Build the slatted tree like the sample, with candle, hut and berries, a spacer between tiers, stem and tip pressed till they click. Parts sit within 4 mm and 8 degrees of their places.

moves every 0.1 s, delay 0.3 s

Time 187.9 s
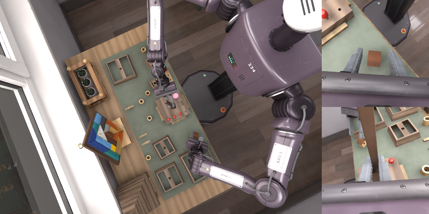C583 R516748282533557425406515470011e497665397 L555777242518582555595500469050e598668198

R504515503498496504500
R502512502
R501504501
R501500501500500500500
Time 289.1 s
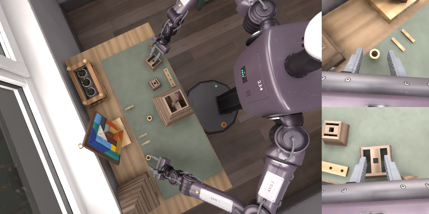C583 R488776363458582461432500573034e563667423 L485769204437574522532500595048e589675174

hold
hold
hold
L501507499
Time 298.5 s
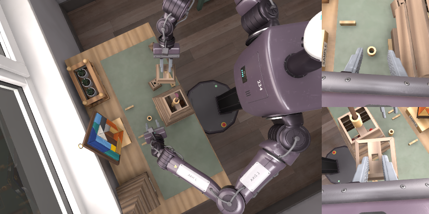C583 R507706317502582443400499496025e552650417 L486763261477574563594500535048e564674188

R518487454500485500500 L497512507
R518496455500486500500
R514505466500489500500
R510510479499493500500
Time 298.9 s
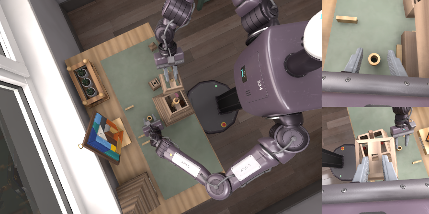C583 R513692302516582445404500472025e541641406 L481778268471574560590500544048e558684197

R505507491499497500500
hold
hold
hold
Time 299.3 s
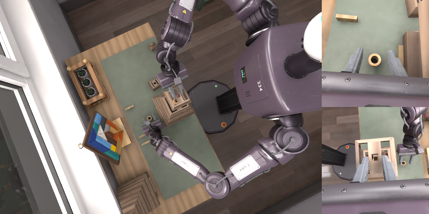C583 R519694286525582449410500456025e533638393 L481780268471574560590500544048e558685198

hold
hold
R501500501 L501499501
hold
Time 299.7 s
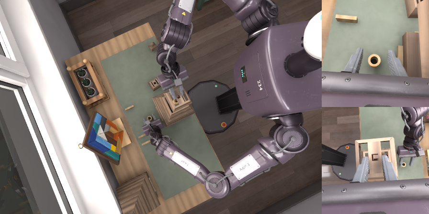C583 R519694286525582449410500455025e532639393 L481779269471574560590500544048e558685198

L501499501
hold
hold
R501510501 L501507499
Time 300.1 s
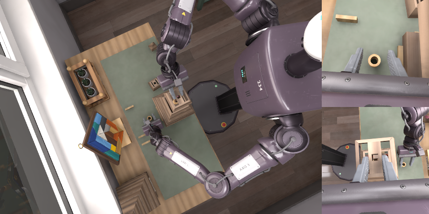C583 R519694286525582449410500456025e532639393 L481779269471574560590500544048e558685198

R501521501 L502515499
R501522501 L502520499
R501518501 L501520500
R501520501 L502518500
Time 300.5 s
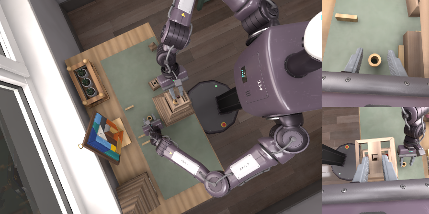C583 R519696286525582449410500456025e532639393 L481781269470574560590500544048e558685198

R502525500 L502514500500500501460
R501529500e496509497 L501508500500500501460
R501531501 L500502500500500500460
R501524501
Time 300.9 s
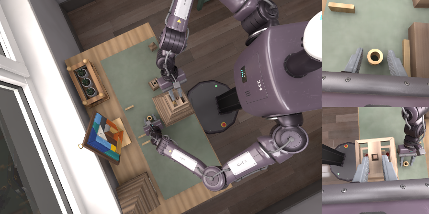C583 R519707287525582449410500455025e531644393 L481790269471574560590500544048e558690202

R501516500500501500510
R501508500500500500508 L502499501500500500460
R501502501500500500500
hold
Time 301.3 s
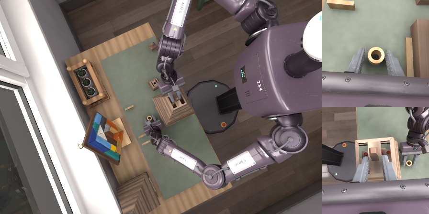C583 R519718287525582448410500455025e530648392 L481792268470574560590500544041e558692203

R502499500
hold
hold
hold
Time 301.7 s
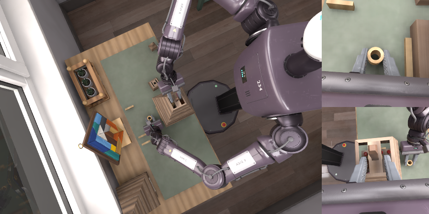C583 R519721287525582448410500456033e529649392 L481792269471574560590500544029e558692203

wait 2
R497494510 L501485500
R492488519 L501470500e499482489
R489486525 L500460499
R488491528500500500540 L502457500
R486509527500499500540 L502455501
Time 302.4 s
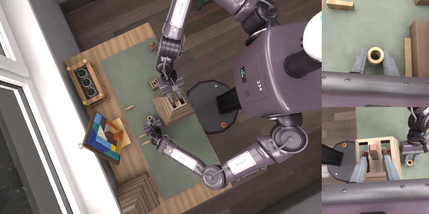C583 R518720288525582448410500456033e530649393 L481790269471574560590500544029e558691202

R485528523500498500540 L503454502500501500500
R485540520501497500540 L507453504500503500500e504475488
R485544518501497500536 L513452506500505500500e504475489
R487545516500498500500 L517451508500506500500e507477489
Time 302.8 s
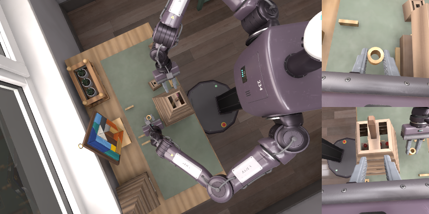C583 R512718299526582448410500455034e534648400 L482771269470574560590500544029e560681194

R487546516500498501500 L520450509501507500500e507477490
R487546517500498501500 L521450510500507500500
R487545517500498500500 L520450510500507499500
R486545517500498500500 L520449510500508499500
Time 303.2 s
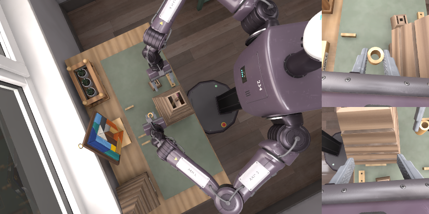C583 R505737307528582450412501452084e532654398 L486750271474574561592500539029e563670188

R486545516500497501500 L520450509500508500500
R487545516 L520450509500507500500
R487543516500498501500 L521450509501507500500e504479499
R490535513500498501500 L521450510501507500500e503478500
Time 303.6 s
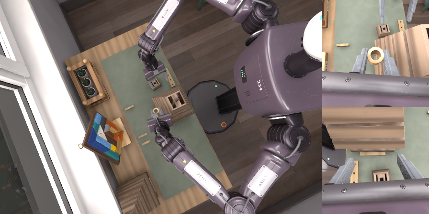C583 R498757315530582451414500449084e529662393 L495728275481574564596500529029e567661184

R493525510 L522452511500507500500
R497513506 L530463514500508499500
L537476517500508499500
L533493515500506500500
